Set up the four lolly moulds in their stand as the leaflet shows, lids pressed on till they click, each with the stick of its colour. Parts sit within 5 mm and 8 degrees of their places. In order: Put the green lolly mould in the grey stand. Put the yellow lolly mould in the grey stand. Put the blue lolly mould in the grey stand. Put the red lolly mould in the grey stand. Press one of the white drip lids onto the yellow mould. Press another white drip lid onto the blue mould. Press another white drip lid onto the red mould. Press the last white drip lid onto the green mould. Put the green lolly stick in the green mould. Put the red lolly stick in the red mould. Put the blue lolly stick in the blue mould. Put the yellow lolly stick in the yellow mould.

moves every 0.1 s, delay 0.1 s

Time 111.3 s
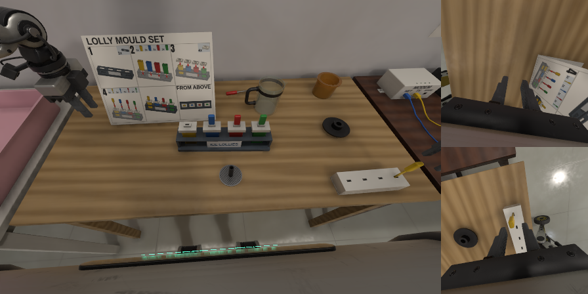C557 R637596300500600500508500400032e631533229 L406591340501600500499500600028e385527272 E496557

R500500500
hold
R500505500
R499513501
R499519502
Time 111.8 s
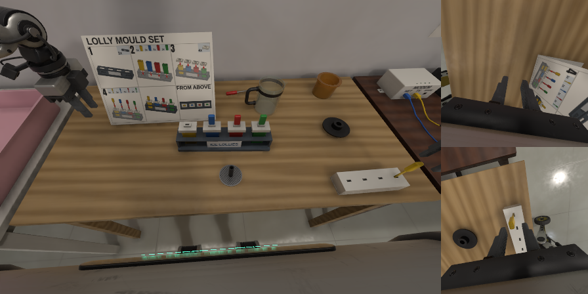C557 R637598300500600500508500400032e631533229 L406591340501600500499500600028e385527272 E496557

R500522501
R500521500
R500517500
R500511500
R500505500
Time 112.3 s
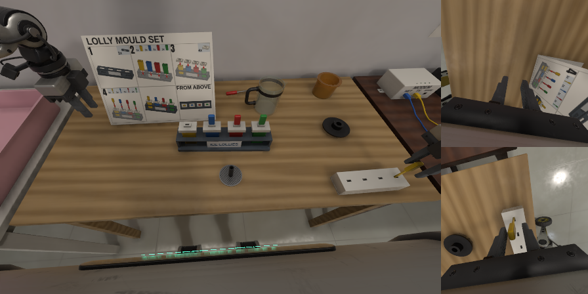C557 R637608301500600500508500400032e632531232 L406591340500600500499500600028e385527272 E496557

hold
hold
R500500500501500500468
hold
hold
hold
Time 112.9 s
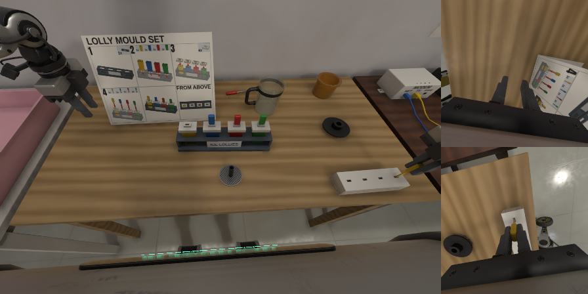C557 R637609301500600501508501400011e632531232 L406591340501600500499500600028e385527272 E496557

R500498500
R500486500
R499473500
R497466500
R492465500e499504494
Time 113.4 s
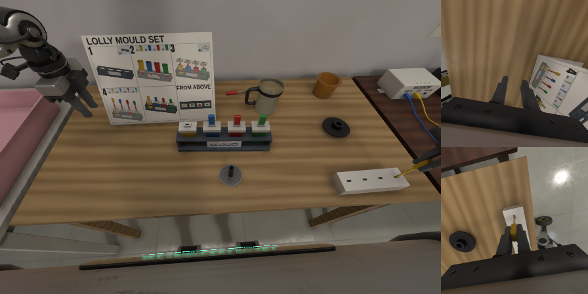C557 R636599301500600501508501400011e631532229 L406591340501600500499500600028e385527272 E496557

R475470501e499505497
R458477502e500502503
R448483502499501500500
R445486502
R445487503
